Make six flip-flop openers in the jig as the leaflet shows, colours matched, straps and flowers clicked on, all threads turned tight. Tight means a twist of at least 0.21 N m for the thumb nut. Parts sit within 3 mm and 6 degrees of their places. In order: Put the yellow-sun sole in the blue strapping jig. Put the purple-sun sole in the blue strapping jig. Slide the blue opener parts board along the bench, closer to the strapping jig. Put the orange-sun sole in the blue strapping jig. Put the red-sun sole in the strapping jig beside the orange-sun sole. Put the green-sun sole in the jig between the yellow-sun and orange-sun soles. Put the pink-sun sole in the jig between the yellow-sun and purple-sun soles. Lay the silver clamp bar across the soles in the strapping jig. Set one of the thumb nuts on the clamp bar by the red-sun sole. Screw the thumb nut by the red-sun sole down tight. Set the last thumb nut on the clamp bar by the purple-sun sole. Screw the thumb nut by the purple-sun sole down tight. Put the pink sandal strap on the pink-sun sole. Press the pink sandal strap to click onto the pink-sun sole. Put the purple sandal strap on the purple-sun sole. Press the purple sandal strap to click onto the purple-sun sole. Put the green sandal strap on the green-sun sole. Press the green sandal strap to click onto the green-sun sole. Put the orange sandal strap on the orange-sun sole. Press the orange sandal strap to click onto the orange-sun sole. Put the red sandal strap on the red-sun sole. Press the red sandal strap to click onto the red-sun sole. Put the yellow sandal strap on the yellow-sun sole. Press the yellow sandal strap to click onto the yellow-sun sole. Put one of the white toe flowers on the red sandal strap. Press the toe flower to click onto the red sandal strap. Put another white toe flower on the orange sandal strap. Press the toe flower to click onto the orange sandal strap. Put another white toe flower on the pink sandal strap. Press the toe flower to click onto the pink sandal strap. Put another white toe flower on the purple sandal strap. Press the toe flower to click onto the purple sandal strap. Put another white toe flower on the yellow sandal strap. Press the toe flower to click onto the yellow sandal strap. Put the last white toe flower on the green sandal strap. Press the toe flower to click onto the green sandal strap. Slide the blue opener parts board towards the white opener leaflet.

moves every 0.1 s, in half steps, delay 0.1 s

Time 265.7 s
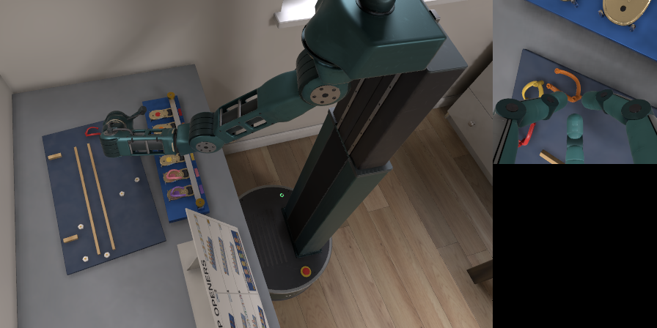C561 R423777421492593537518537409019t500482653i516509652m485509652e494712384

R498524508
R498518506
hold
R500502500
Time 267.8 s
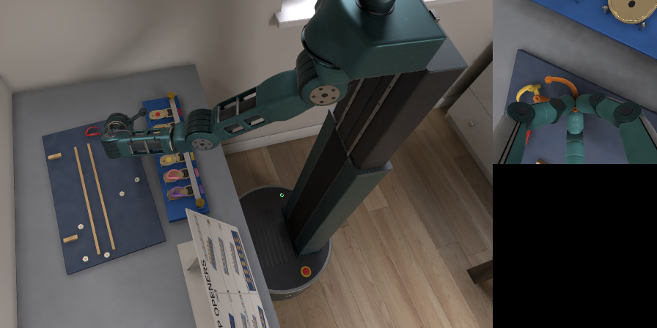C561 R422780423492593536519537409003t500491652i509505652m491505652e491709385

R502476500502500502500
R498476500496506508500
R494478498492514514500
R490484500488520520500
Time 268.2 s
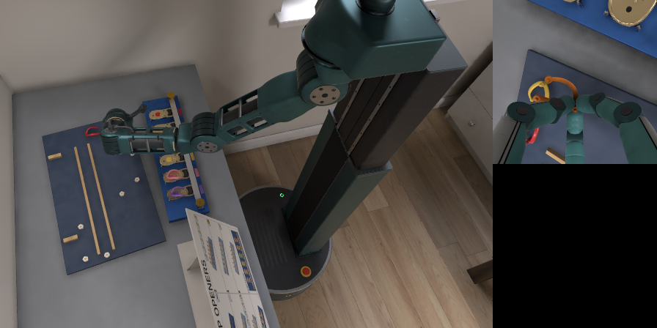C561 R422775423489593535515537408003t500491652i509505652m491505652e495713385

R492490500486524526500
R492494500484528528500
R494496498482528530500
R494496498482528530500
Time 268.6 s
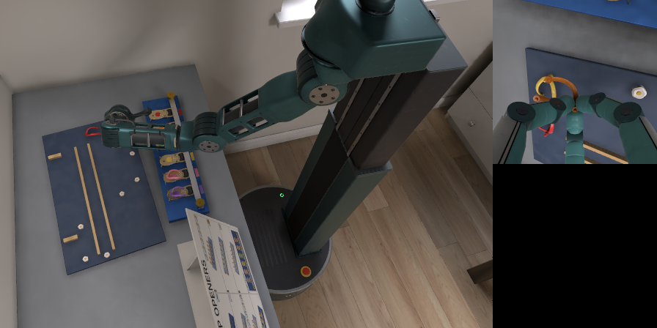C561 R419773422478593528492527404003t500491652i509505652m491505652e496714386

R496498498482528530500
R492498500484528528500
R494500500484528528500
R494498498484528530500
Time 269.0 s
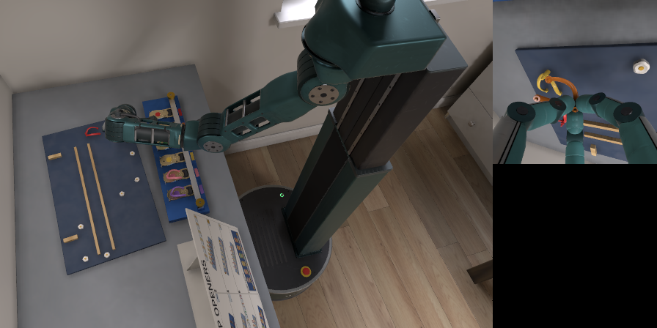C561 R418772422463590523468511406003t500491652i509505652m491505652e499717388

R494498498482526530500
R494500498482526528500
R494500498484528528500
R494500498484528530500
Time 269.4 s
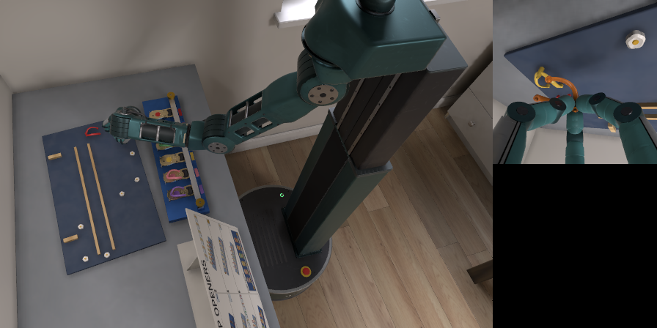C561 R416772421449583520450490414003t500491652i509505652m491505652e502719389

R494500498484528530500
R494500498482528530500
R494502498482526530500
R492500498484526530500
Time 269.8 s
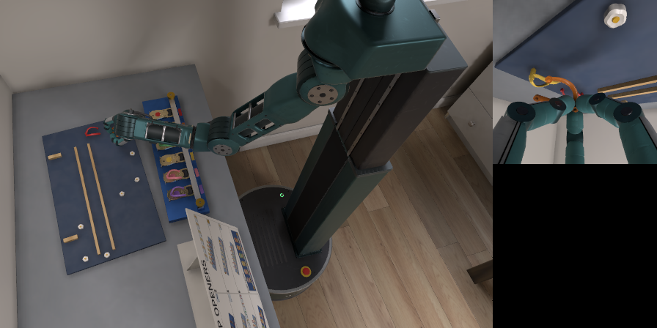C561 R414772421436573523438468429003t500491652i509505652m491505652e506722389

R494502496484528530500
R494502496482528530500
R492502496482526530500
R492502498484526528500
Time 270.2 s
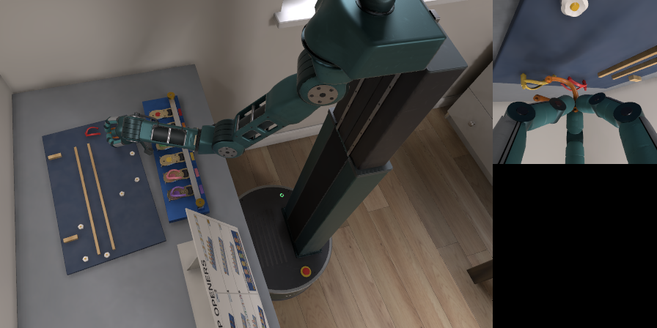C561 R413772420426561528435446447003t500491652i509505652m491505652e509724388

R492502496484528528500
R494502496482528530500
R494502496482526530500
R494502496484526530500
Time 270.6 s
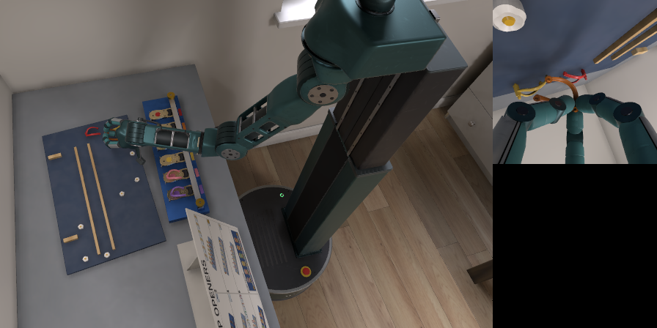C561 R411772420421549537440427468003t500491652i509505652m491505652e511725388

R492502496484528530500
R492504496482528530500
R492502496482528530500
R492504496482526530500
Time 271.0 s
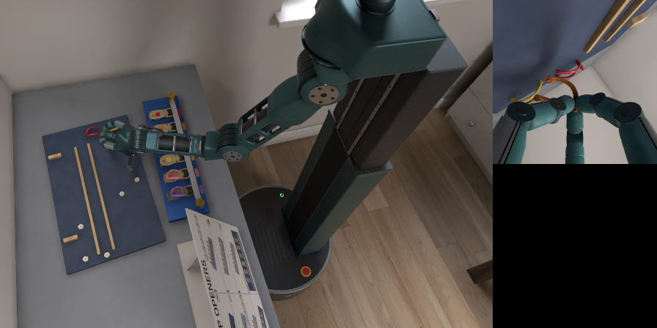C561 R409772419420537548453412489003t500491652i509505652m491505652e512726387

R492504496484526530500
R492504498484528528500
R490504498484528528500
R490506496486522524500
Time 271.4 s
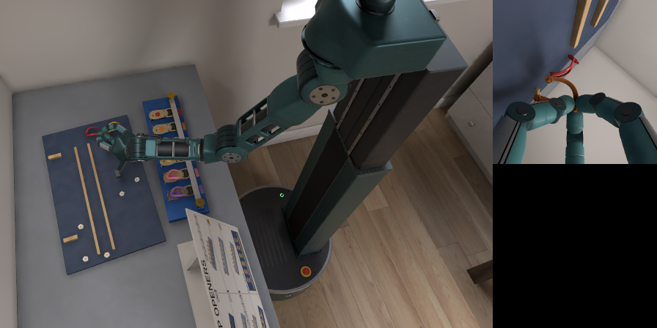C561 R408772419425527560472404508003t500491652i509505652m491505652e511725385

R494510496488516520500
R496506498492510512500
hold
hold
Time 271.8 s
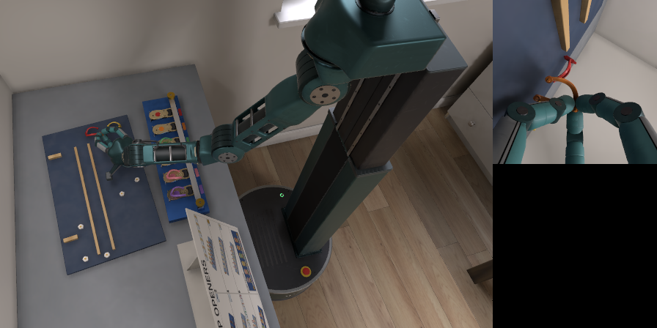C561 R406774419428523566485403517003t500491652i509505652m491505652e508724384

hold
R500506500
R500510500
R502510500
R502508498
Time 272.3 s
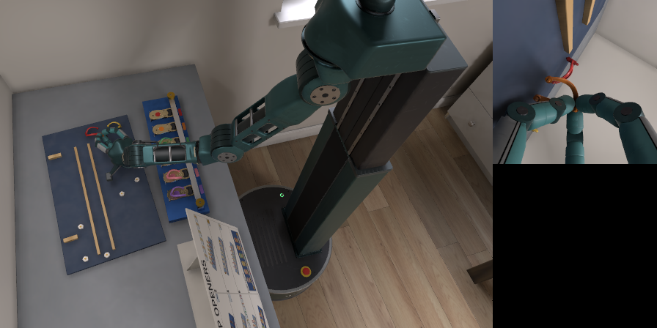C561 R406775419428523566485403517003t500491652i509505652m491505652e508723384

R506504494
R508500492
R508500492
R508498492
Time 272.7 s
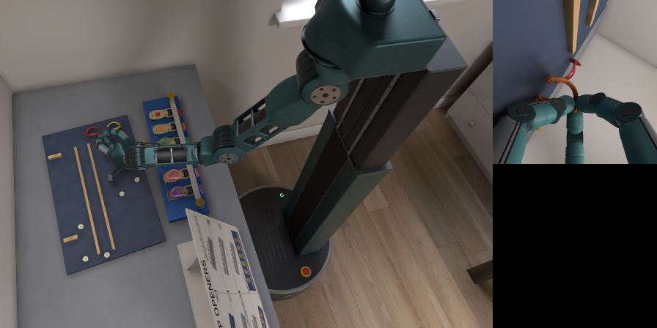C561 R408776418428523566485403517003t500491652i509505652m491505652e509724384

hold
hold
hold
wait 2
R500504500
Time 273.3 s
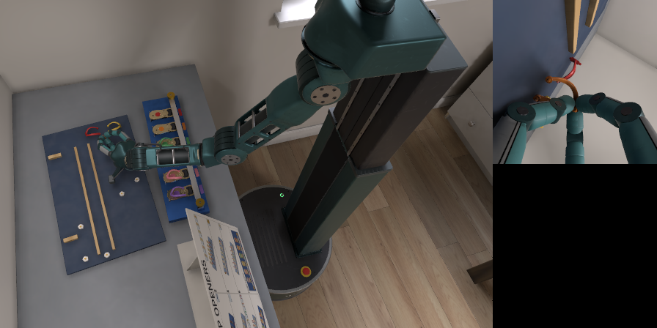C561 R409776417428523566485403517003t500491652i509505652m491505652e510725383

R500506500
hold
Ri493496496m506498498
hold
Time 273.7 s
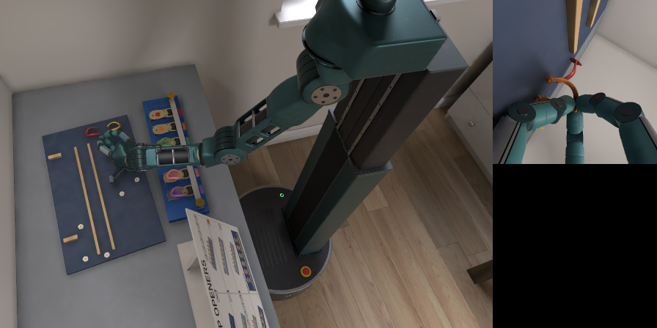C561 R408776417428523566485403517003t500491652i509505652m491505652e510725383

hold
R500504500494500494500
R500502500490500488500
R500502500492500488500
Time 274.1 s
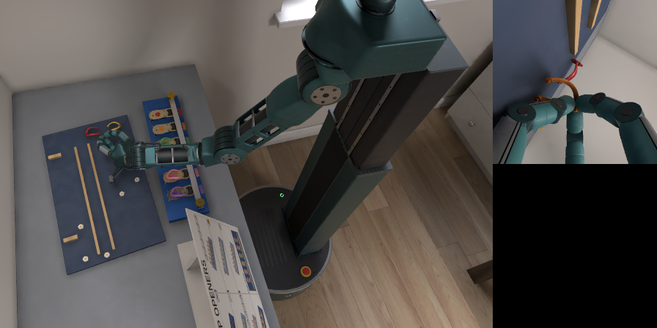C561 R408776417429526565482404520003t500491652i509505652m491505652e510725383

R502504500496502494500i493497496m506498497
R506504498i493497496m506498496
R510502494502500502500i493497496m506498496
R512502492i493497496m506498497
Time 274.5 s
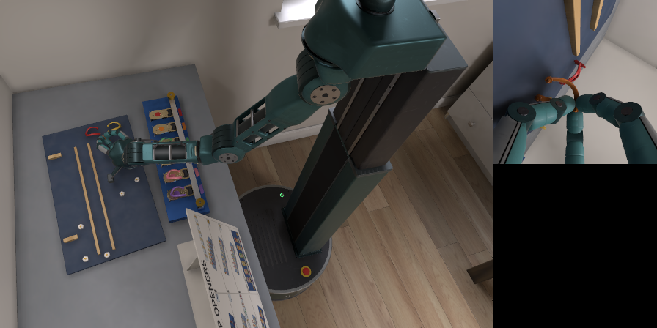C561 R409776417430530565479405522003t500491652i509505652m491505652e509724384

R510502492502500502500i493497496m506498497
R508504494i493497497m506498498
Ri493497497m506498498
Ri493497497m506498498
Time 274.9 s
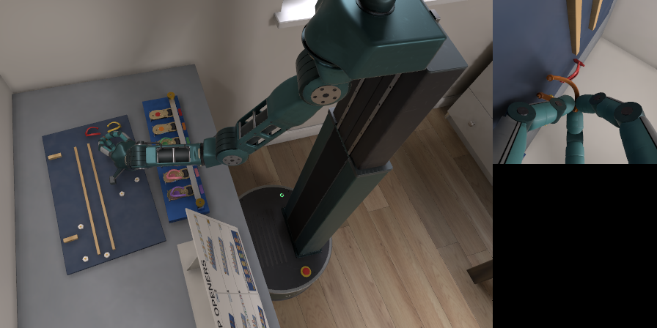C561 R410776415429528565481404521003t500491652i509505652m491505652e511725383

Ri492497496m506498497
Ri492497496m506498497
R506504496502500500500i492497496m506498497
R510502492502500502500i492497496m506498497
R514502490i492497496m506498497
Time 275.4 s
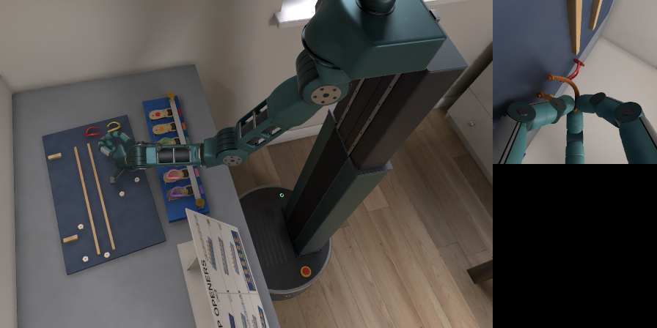C561 R410776415429528565481404520003t500490652i509505652m491505652e511726383

R514502490i492497496m506498497
R514504490502500500500i492497496m506499497
R512502490i493497496m505499497
R510502490i493497496m506498497
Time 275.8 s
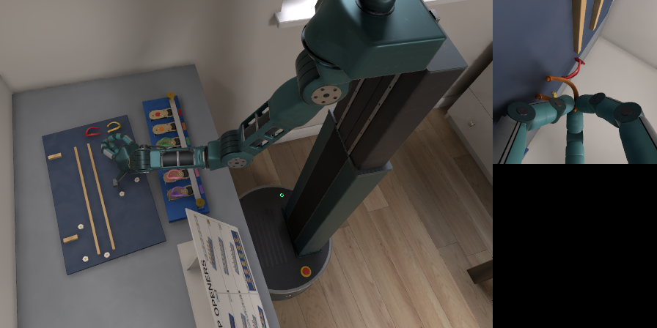C561 R413776413429526565482404519003t500490652i509505652m491505652e514727382

R510504492i493497496m506498497
R510504492498502498500i493497497m506498498
R510506492496502496500i493497497m506498498
R508506494496500496500i493497497m506498498
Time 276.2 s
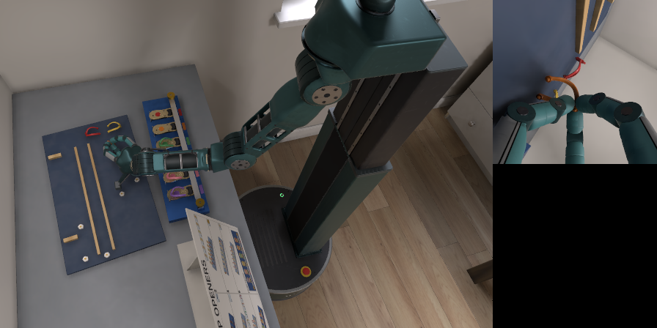C561 R414776411429526565482404519003t500490652i509505652m491505652e516728381

Ri493497496m506498497
Ri493497496m506498496
Ri492497496m506498496
Ri493497497m505499498
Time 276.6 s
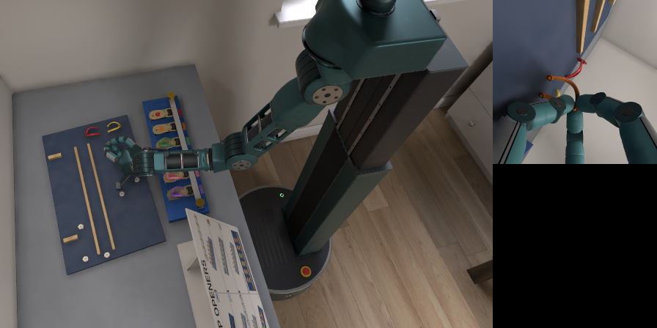C561 R415776410429528565481404521004t500490652i509505652m491505652e517729381

Rt500503499i495498498m504499499
Rt500502499i496498498m503500499
R506504496i496499498m502500499
R508504494t500501499i497499498m502500499
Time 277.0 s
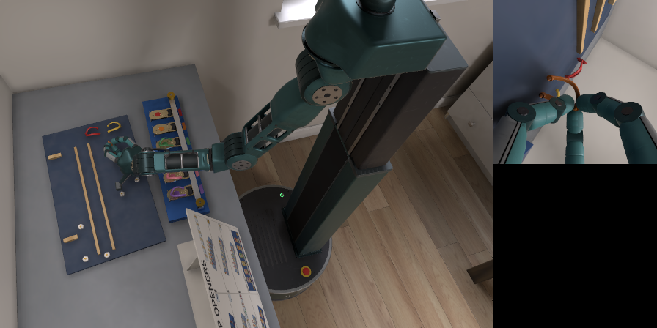C561 R415776410429528565481404521004t500490653i510506652m491505652e517729381

R510504492m501500499
R510504492i497499499m501500499
R510504492
R508504492
